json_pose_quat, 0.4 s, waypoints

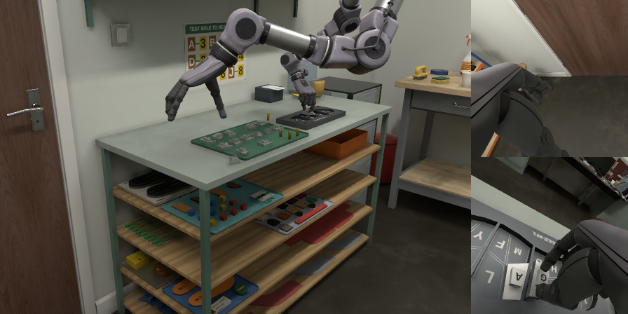R 114 -539 902, -1 -1 -100, -51 86 -1, 8, tips 15 30 125, 22 62 126, 5 45 63, -12 43 56, -28 40 51. L 592 425 1133, 0 0 -100, -100 0 0, 96, tips 15 12 123, 26 -105 124, 5 -106 125, -16 -106 122, -40 -102 103. Base. Camera 559 1398 1389, -5 -94 -35, -100 5 1
{"right": {"position": [0.114, -0.539, 0.902], "rotation": [0.004, 0.265, -0.964, 0.006], "gripper": 0.008, "thumb": [0.015, 0.030, 0.125], "index": [0.022, 0.062, 0.126], "middle": [0.005, 0.045, 0.063], "ring": [-0.012, 0.043, 0.056], "little": [-0.028, 0.040, 0.051]}, "left": {"position": [0.592, 0.425, 1.133], "rotation": [0.000, 0.707, -0.707, 0.000], "gripper": 0.096, "thumb": [0.015, 0.012, 0.123], "index": [0.026, -0.105, 0.124], "middle": [0.005, -0.106, 0.125], "ring": [-0.016, -0.106, 0.122], "little": [-0.040, -0.102, 0.103]}, "base": [0.000, 0.000, 0.000]}

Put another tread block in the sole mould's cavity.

{"right": {"position": [0.115, -0.541, 0.893], "gripper": 0.000, "thumb": [0.017, 0.040, 0.122], "index": [0.021, 0.051, 0.122], "little": [-0.027, 0.040, 0.051]}, "left": {"position": [0.593, 0.425, 1.133]}}
